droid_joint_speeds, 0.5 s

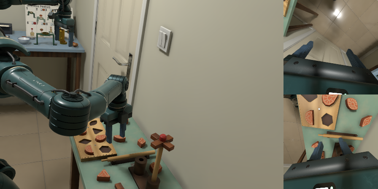R joints 88 91 -94 119 -98 84 -58, 347 -432 910, 4 -8 -100, 100 -6 5, 52. L joints 113 32 -98 81 -71 97 -131, 513 165 1093, 0 0 -100, 0 100 0, 110. Torso joints 376. Base. Camera -249 -979 1465, 72 56 -42, 66 -74 15

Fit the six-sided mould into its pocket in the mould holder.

[0.18, -0.24, -0.30, -0.87, -0.12, -0.32, -1.60, 0.47, 0.00, 0.00, 0.00, 0.00, 0.00, 0.00, 0.00, 0.00, 0.001, 0.000, 0.000, 0.000]
